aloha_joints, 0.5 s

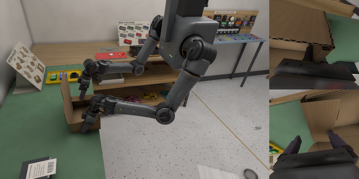R joints 23 -1 -19 88 6 -90 12, 606 -117 929, 36 1 -93, -1 100 1, 94. L joints 21 9 -28 81 -11 -73 38, 606 129 843, 45 3 -89, 0 100 4, 15. Torso joints 485. Base. Camera 547 899 1632, -24 -79 -56, -96 26 5
[0.369, 0.149, -0.482, 1.415, -0.190, -1.268, 0.660, 0.16, 0.399, -0.020, -0.331, 1.539, 0.107, -1.577, 0.215, 1.00, 0.485, 0.000, 0.000, 0.000]

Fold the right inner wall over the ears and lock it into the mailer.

[0.370, 0.171, -0.524, 1.420, -0.162, -1.252, 0.671, 0.11, 0.340, 0.046, -0.432, 1.457, 0.147, -1.331, 0.263, 1.00, 0.485, 0.000, 0.000, 0.000]
